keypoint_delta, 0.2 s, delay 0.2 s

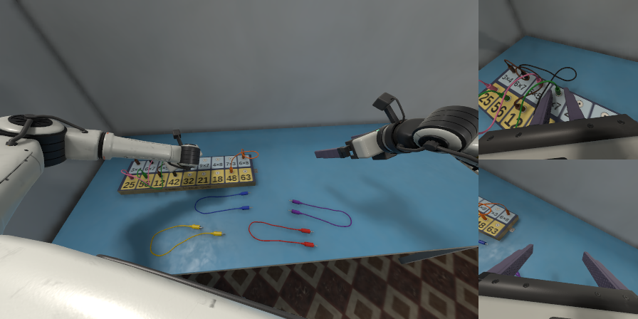R 322 361 381, -8 76 65, 93 -18 32, 128. L -272 534 476, -46 69 55, 76 -1 65, 30. Base. Head 14 48. Camera 588, 0 74 67, 100 0 0

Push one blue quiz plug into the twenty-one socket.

R500500500 L514467484511502501512508500 B500500500
